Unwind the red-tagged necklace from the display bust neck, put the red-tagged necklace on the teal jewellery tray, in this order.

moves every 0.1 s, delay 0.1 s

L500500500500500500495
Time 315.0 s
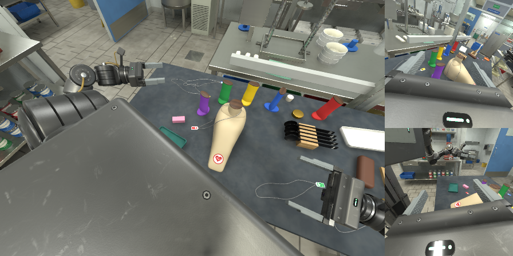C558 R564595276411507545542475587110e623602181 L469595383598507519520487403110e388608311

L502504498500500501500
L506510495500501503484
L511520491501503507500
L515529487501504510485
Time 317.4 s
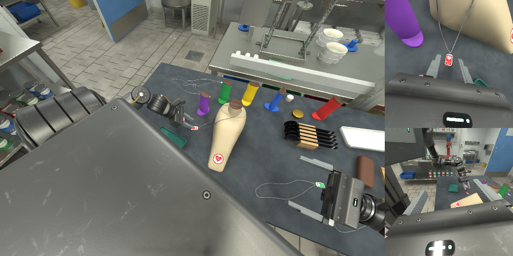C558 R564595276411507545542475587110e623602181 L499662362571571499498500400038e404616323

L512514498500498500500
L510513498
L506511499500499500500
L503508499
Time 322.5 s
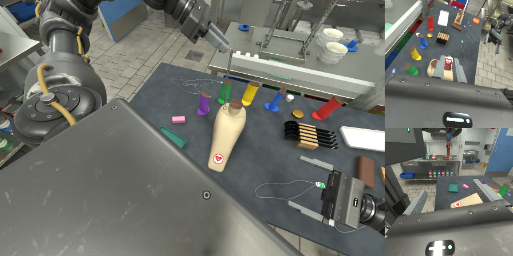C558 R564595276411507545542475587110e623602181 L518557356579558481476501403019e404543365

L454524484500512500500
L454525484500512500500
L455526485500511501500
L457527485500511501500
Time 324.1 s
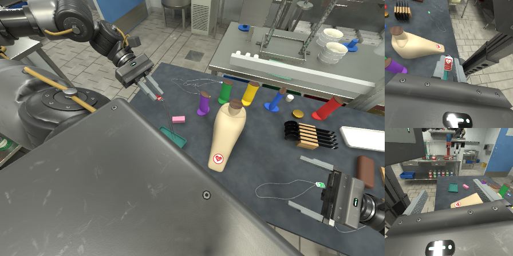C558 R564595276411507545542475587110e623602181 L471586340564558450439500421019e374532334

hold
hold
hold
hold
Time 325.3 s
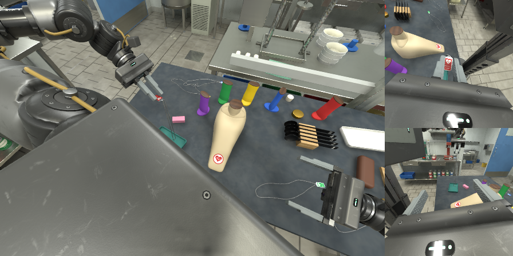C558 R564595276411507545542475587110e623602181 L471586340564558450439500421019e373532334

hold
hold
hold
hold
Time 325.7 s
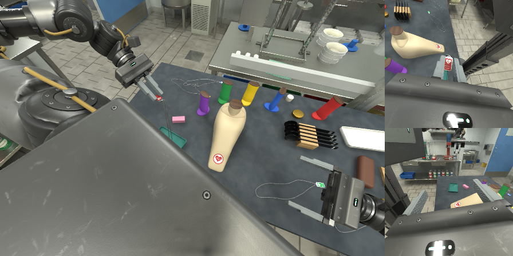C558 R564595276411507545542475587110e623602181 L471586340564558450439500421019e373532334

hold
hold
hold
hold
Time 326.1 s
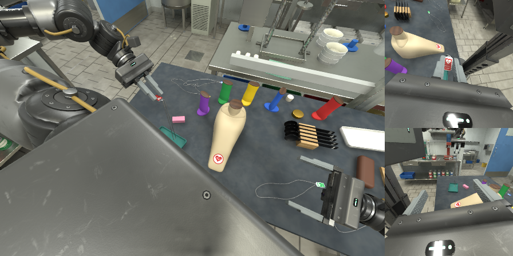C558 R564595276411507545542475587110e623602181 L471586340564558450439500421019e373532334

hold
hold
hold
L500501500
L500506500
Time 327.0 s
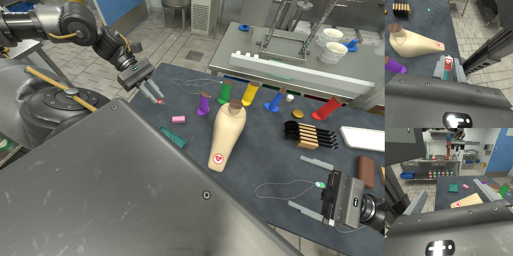C558 R564595276411507545542475587110e623602181 L470594340564559451439500421019e375533337

L497542503502499502500
L496543503502499502500
L494543504502500502500
L493544504502500502500
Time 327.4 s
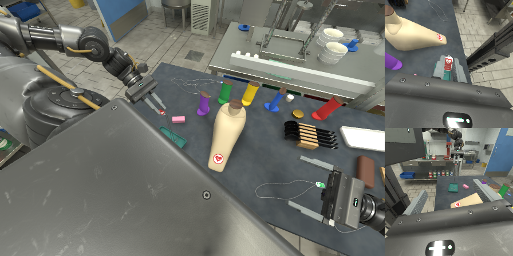C558 R564595276411507545542475587110e623602181 L469612341562562452439500421019e379537342

L493543504
L493542504501500502500
L493543504502500502500
L493543503502500502500
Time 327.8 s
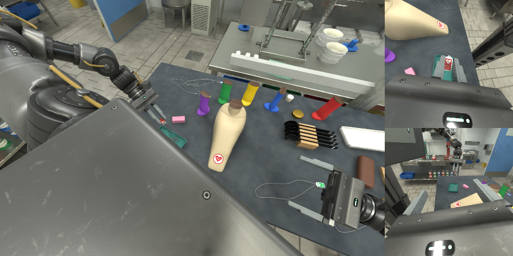C558 R564595276411507545542475587110e623602181 L466630343561564453439500421019e383544348

L493543504502500502500
L494543504501499502500
L494543504501499502500
L494541504502500502500
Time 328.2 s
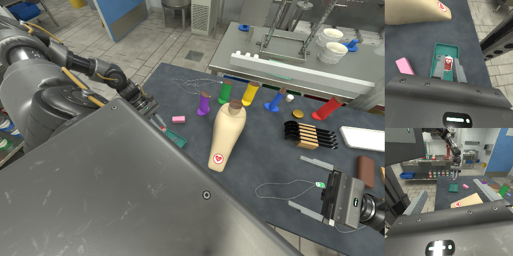C558 R564595276411507545542475587110e623602181 L464648345560566454439500421019e389553353

L494537504502500502500
L495530502
L497523501501500501500
L499516501
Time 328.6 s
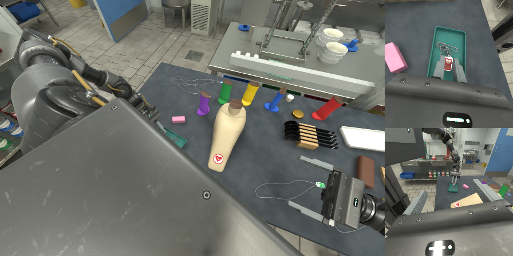C558 R564595276411507545542475587110e623602181 L461663346558568455439500421019e393560355

L500511500
L499506500
hold
hold
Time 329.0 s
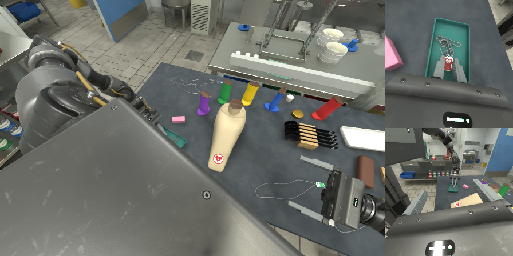C558 R564595276411507545542475587110e623602181 L461667346558568455439500421019e394562356

hold
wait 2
L500501500
L500501500500500501513
hold
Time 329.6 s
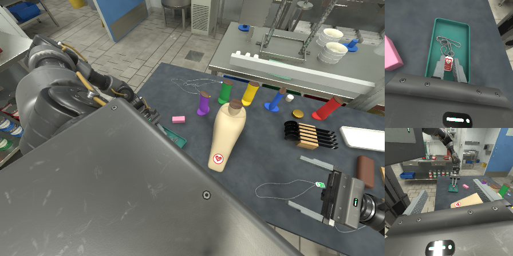C558 R564595276411507545542475587110e623602181 L461667346558568455439500421019e394563356

L500501500500500500500
hold
L499498499
L498493500
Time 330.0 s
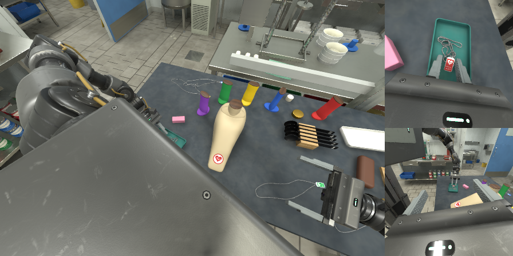C558 R564595276411507545542475587110e623602181 L461666346558568455439500421032e394562356

L497484501500500500504
L496475503
L494468505500500500525
L491462508
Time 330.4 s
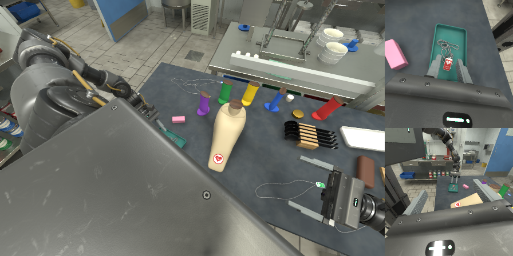C558 R564595276411507545542475587110e623602181 L459657348558568456439500421050e390555354

L488459509500500500537
L486458510
L487462510500500500528
L489468508e488485487
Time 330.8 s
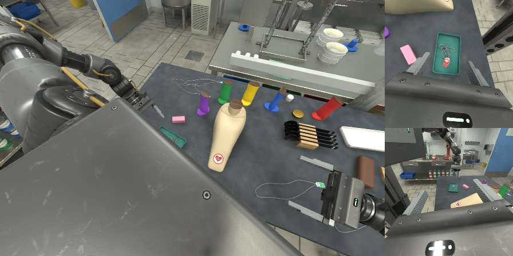C558 R564595276411507545542475587110e623602181 L455642351558569456439500421094e385546350

L492475506499500500509
L495482504
L496490502
hold
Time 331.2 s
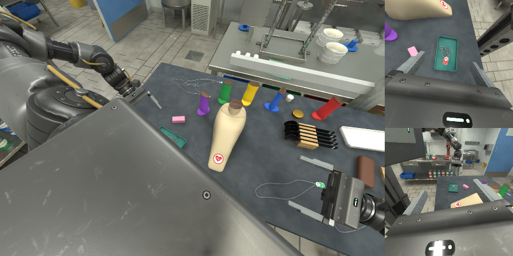C558 R564595276411507545542475587110e623602181 L451632354558568456439500420110e381540345

hold
hold
L500500500
hold
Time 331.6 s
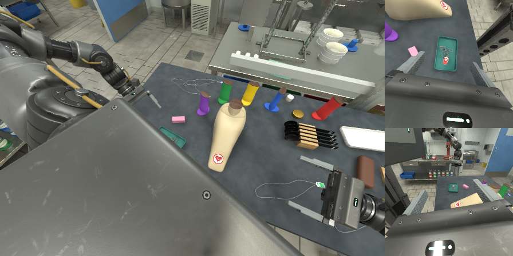C558 R564595276411507545542475587110e623602181 L451632354558568456439500420110e381540345

hold
hold
hold
hold
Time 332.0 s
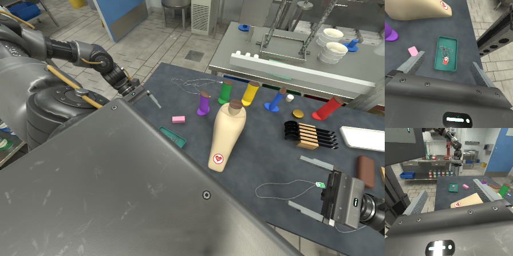C558 R564595276411507545542475587110e623602181 L451632354558568456439500420110e381540345

done
